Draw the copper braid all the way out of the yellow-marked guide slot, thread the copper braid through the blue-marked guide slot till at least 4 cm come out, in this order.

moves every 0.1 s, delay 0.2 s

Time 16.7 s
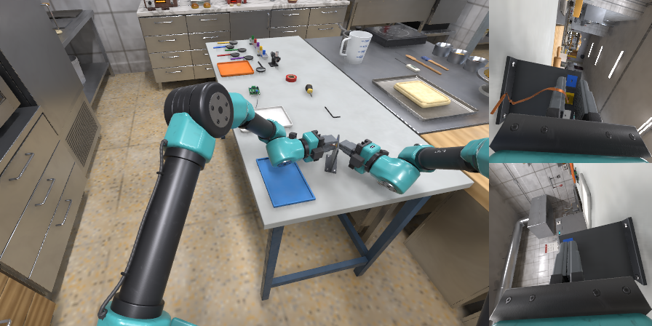C545 R586633411442504582498600494000 L579634412595502532501400504017

L501500500500500500483
hold
hold
hold
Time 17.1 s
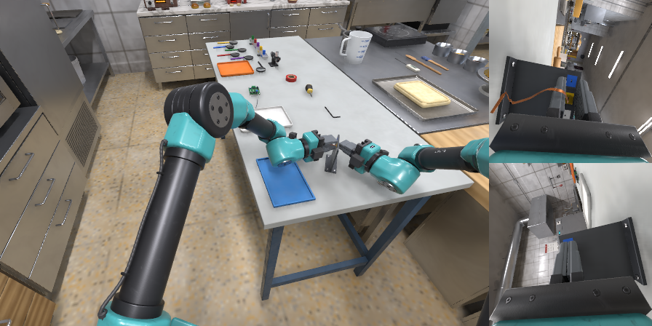C545 R586633411442504582498600494000 L579634412595502532501400504014

R499500500499500500516
hold
hold
hold
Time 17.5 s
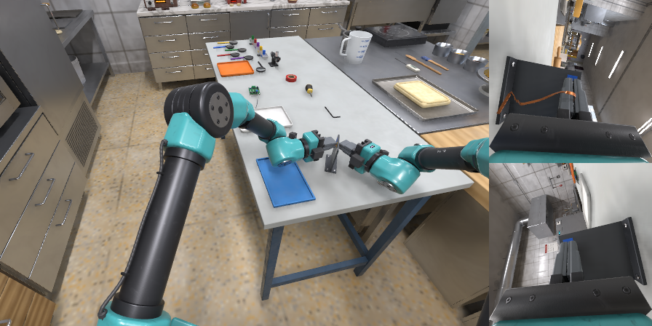C545 R586633411443504582498600494000 L579634412595502532501400504000

hold
R500501500499500500500 L500500501
R502501500496500501500 L498500501
R505500499491500502500 L495500502
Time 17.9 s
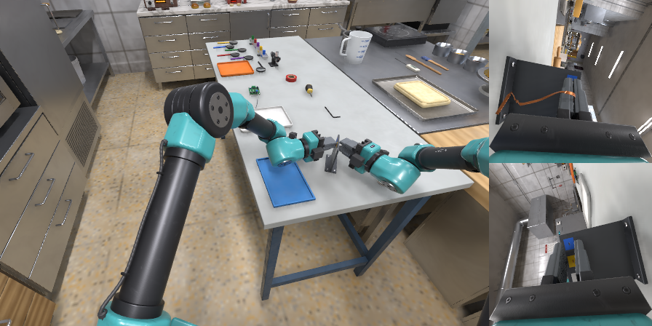C545 R586632411443504582497600493015 L579634412595502532501400504000

R507499497487500503500 L493500502
R507500497484500505500 L492500502
R507500499483500505500 L492500502
R505499501483500504500 L494501503
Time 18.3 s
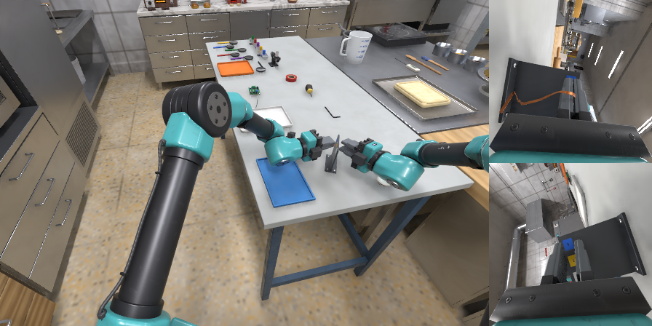C545 R588633410442512581494598481016 L577634413595502532501400504000

R503498504483500504500 L497501502
R501498506482501504500 L500500504
R501498506482501504500 L501499507
R501498506483501505500 L503500510
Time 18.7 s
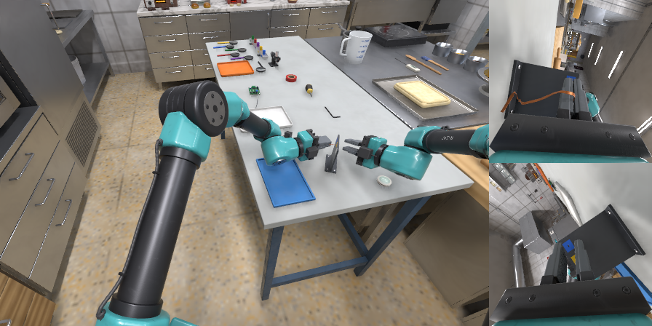C545 R590632410441526576488591460016 L575634414595502532501400504000

R501499506482501505500 L504501512
R500498505483501504500 L504500511
R500497505484502503500 L503499508
R501498504487502503500 L503500505
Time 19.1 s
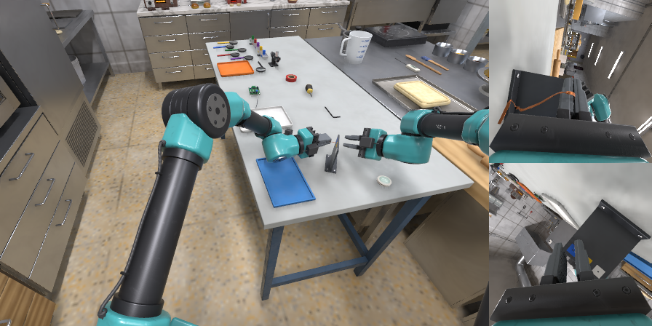C545 R591632413439543566481573435016 L576634418595502531501400504000

R500499503491501502500
R500500502495500501500 L501500500
hold
hold
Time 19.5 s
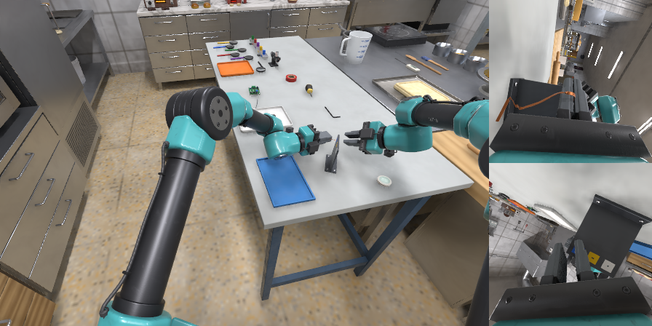C545 R591631415438552558476559422016 L577634421595502531501400504000

hold
hold
hold
hold
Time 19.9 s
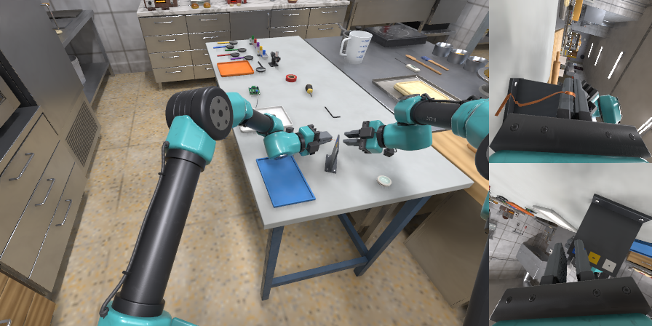C545 R591631415437553557476557422016 L577634421595502532501400504000

L500500499
L501500499
L502500499
L503500499
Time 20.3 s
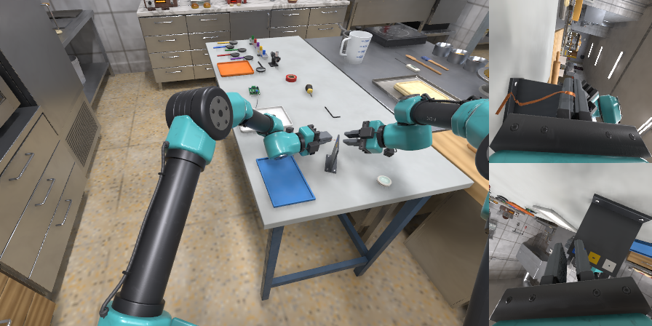C545 R591631415437553557476557422016 L577634420595502532501400504000

L503500499
L503500499
hold
hold
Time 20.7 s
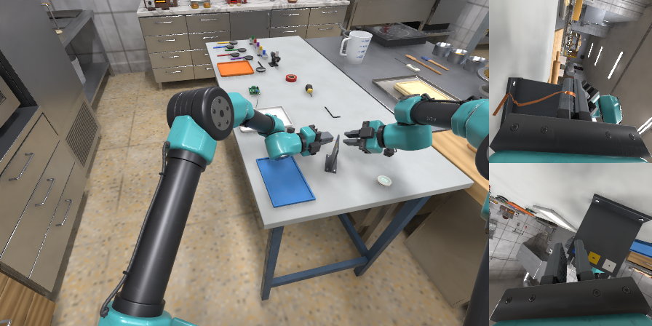C545 R591631415437553557476557422016 L578634420595502532501400504000

hold
hold
hold
hold
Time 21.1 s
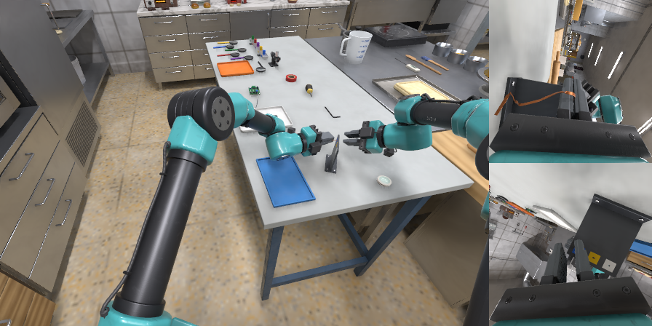C545 R591631415437553557476557422016 L578634420595502532501400504000

hold
R500500500502500499500
R500501500506500499500 L501500500
R501502500510500498500 L502500499
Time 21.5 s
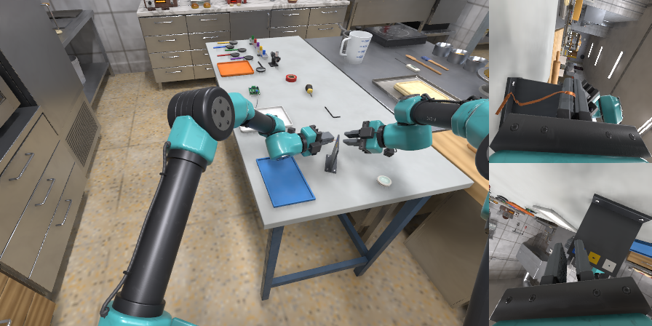C545 R591631415437553557476557422016 L578634420595502532501400504000

R501502501514499496500 L502500499
R500501501516499496500 L502500499
R500502501517499496500 L503500499
R500502500518499496500 L503500499
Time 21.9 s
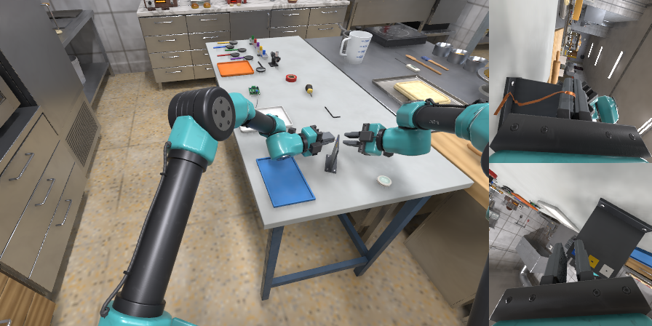C545 R591631415439546564479569431016 L579634420595502532501400504000

R500502500518499496500 L503500499
R500502500518499496500 L503500499
R500502501518499495500 L502500499
R499501501517499495500 L501500499
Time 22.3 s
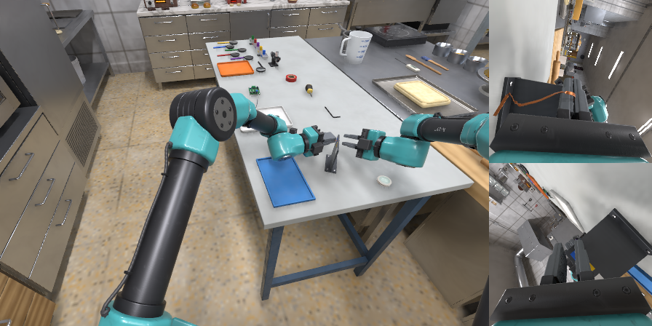C545 R591632416441534573484584448016 L580634419595502532501400504000

R497500502517499496500
R496500503517500496500 L501500500
R494500504516500495500
R496499503511500496500
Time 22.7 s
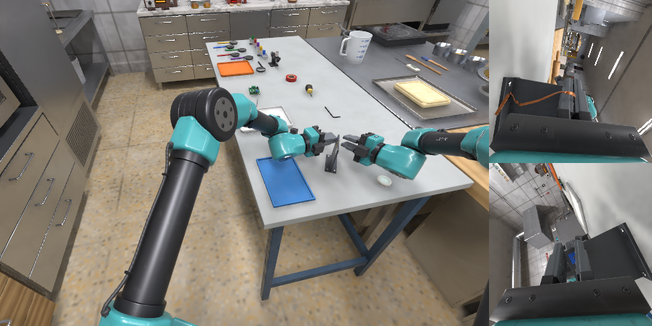C545 R590632416442516580492596475016 L581634419595502532501400504000

R497500502507500498500
hold
R500501500501500500500
hold
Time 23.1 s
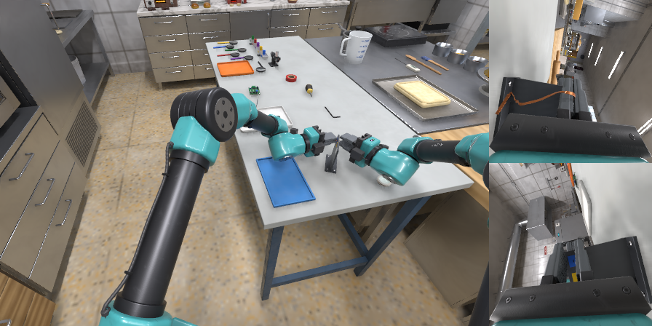C545 R589632417442505582498600492016 L581634419595502532501400504000

hold
R500500500500500500484
hold
hold
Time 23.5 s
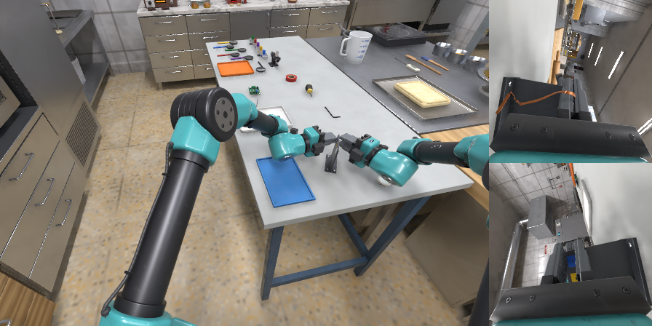C545 R589633417442504582498600493016 L581634419595502532501400504000

hold
L501500500500500500516
hold
hold
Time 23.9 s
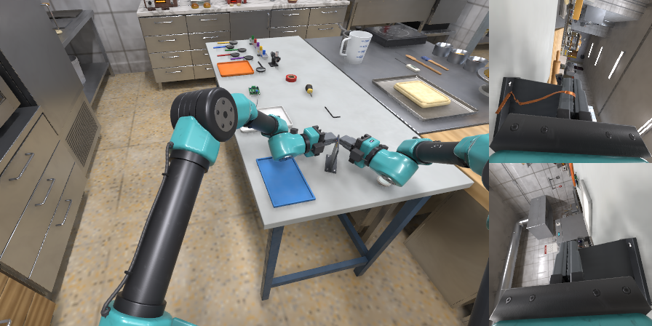C545 R589633417442504582498600493000 L581634419595502532501400504000

hold
hold
R502500499 L501501499
R504500499 L499501498
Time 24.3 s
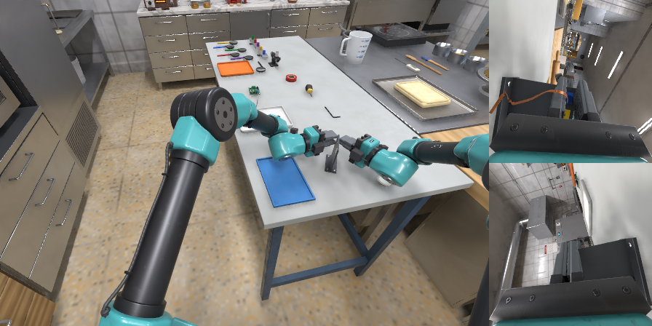C545 R589633417442504582498600493000 L581633419595502532501400504016

R508500498499500501500 L496500494
R512501497497500501500 L492498490
R514502496493501502500 L487497485
R513503496488501503500 L484497482
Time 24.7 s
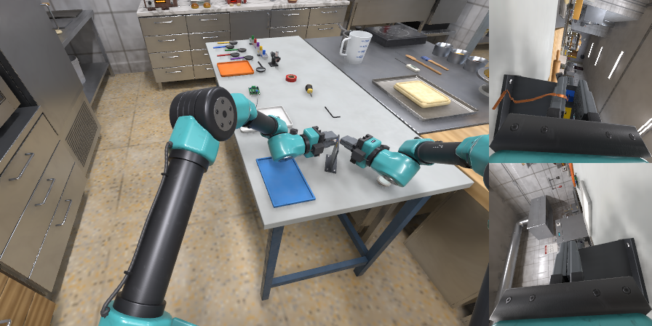C545 R590633417443505582498600493000 L580634418595502532501400504016

R513504496485502503500 L484496482
R513505496483502504500 L484497482
R513505495483502504500 L484497482
R512506495482502504500 L485497483
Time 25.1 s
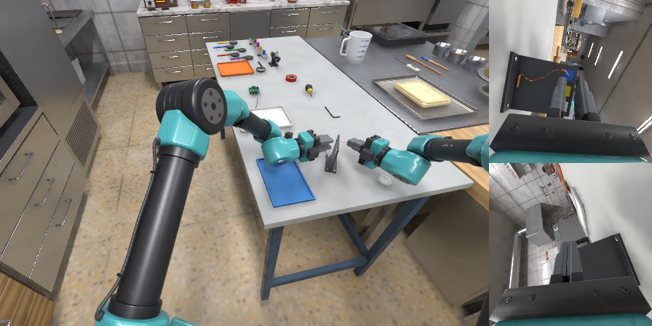C545 R596634415444515581493597477000 L574632410595502532501400504016

R511506495482502504500 L490498487
R511507496483502504500 L494498492
R511508496483502503500 L497499497
R510510496482502503500 L499500499
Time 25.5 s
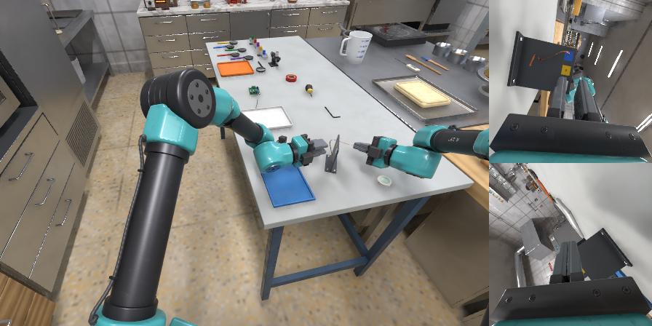C545 R602636413444532576486587453000 L568631403595502532501400504016

R509510496482502503500
R508510496482502503500
R507509496483502503500
R507509496485502503500
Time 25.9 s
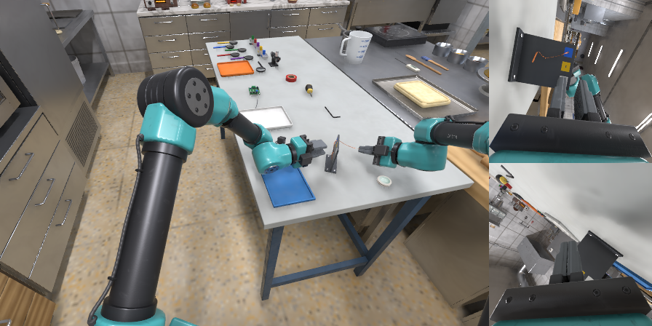C545 R607641411444548567480571432000 L567631402595502532501400504016

R506507497488501502500
R504504498492501501500
R501502499496500501500
hold
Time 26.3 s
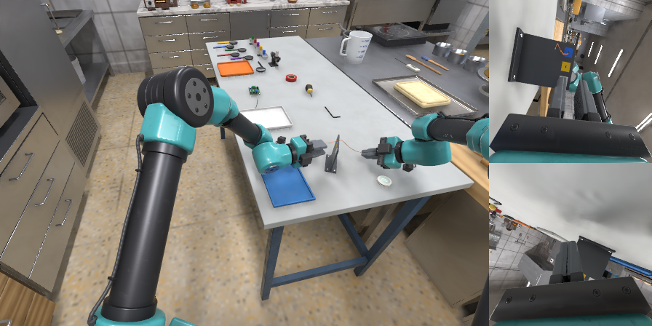C545 R610644410443560556476553419000 L567631402595502532501400504016

hold
hold
hold
hold
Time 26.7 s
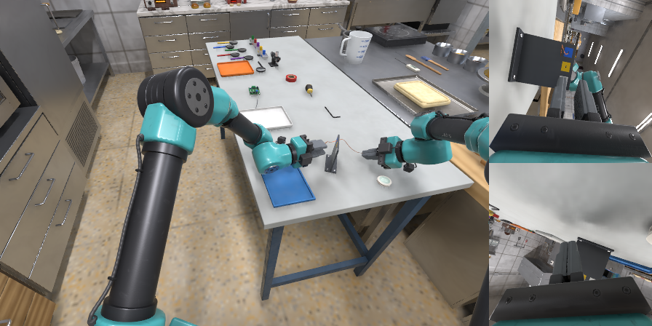C545 R610645409442561554475550417000 L567631402595502532501400504016

hold
hold
hold
hold
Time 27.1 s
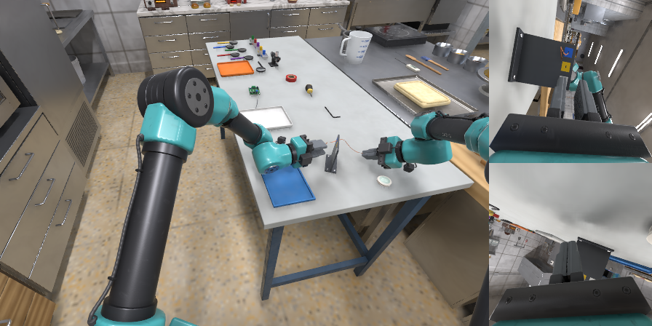C545 R610644409442561554475550417000 L567631402595502532501400504016

hold
hold
hold
hold
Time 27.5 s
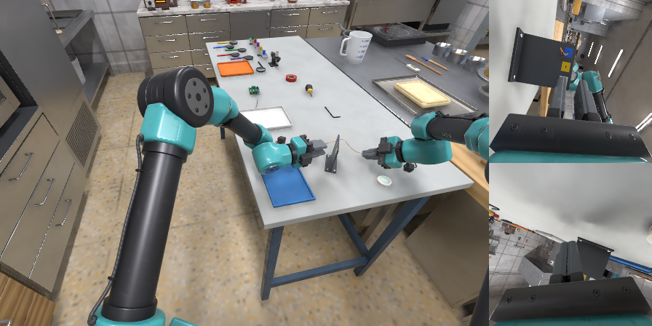C545 R610644409442561554475550417000 L567631402595502532501400504016

R500500500500500500520
hold
hold
hold
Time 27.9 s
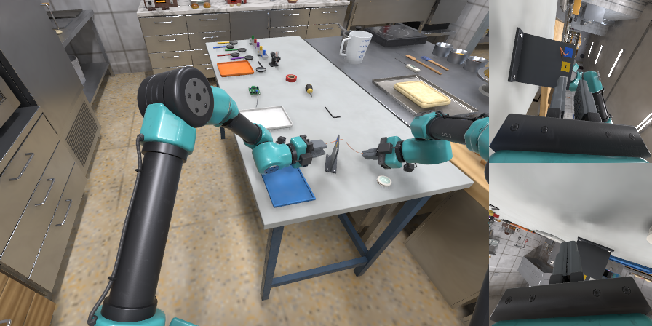C545 R610644409442561554475550417003 L567631402595502532501400504016

hold
hold
R501499498500500500520 L499500500500500500524
R503496495 L498498499497500501500
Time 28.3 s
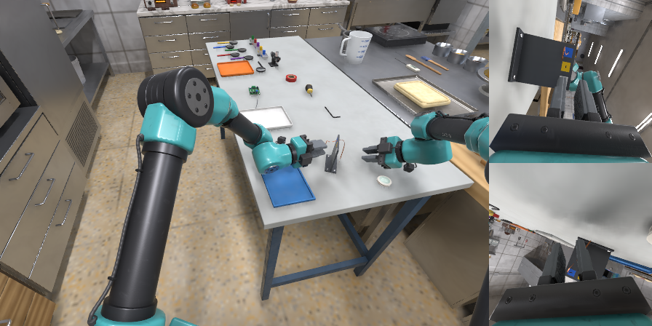C545 R610644409442561554475550417020 L567631402595502532501400504016

R504490490 L496496498494500502500
R504482483 L494493497490499504500
R503475478 L491491496486499505500
R499471476 L491490495485499505500
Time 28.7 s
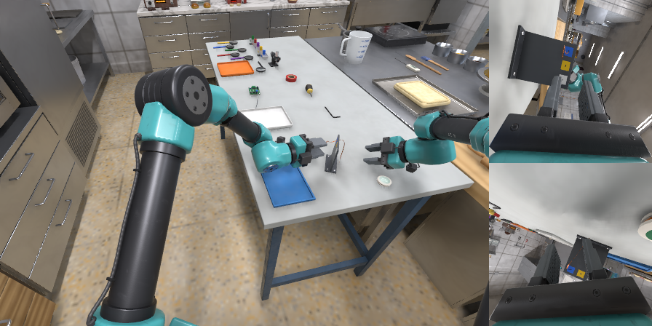C545 R611642407442561554475550417040 L566630402595505531502400508034

R495470477 L491490495485498505500
R493470477 L490489495484499506500
R494474480 L490490495484499506500
R496481486 L491490495485499505500
